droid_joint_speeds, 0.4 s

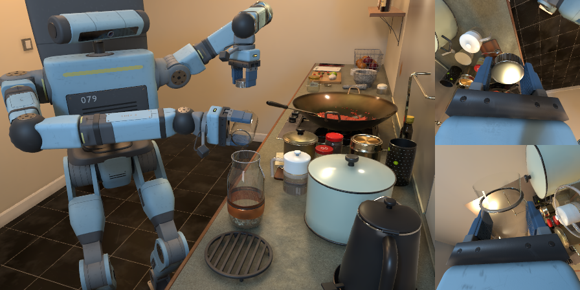R joints 86 -3 -89 75 7 -26 2, 674 284 307, 60 79 -9, -23 6 -97, 63. L joints -17 120 32 118 121 -87 145, 448 398 380, 0 0 -100, -96 -26 0, 52. Torso joints 340. Camera 1445 -132 640, -84 36 -40, 41 91 -3

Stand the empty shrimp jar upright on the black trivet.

[0.19, 0.04, -0.28, -0.09, -0.12, 0.07, -0.30, 0.44, 0.00, 0.00, 0.00, 0.00, 0.00, 0.00, 0.00, 0.55, 0.000]
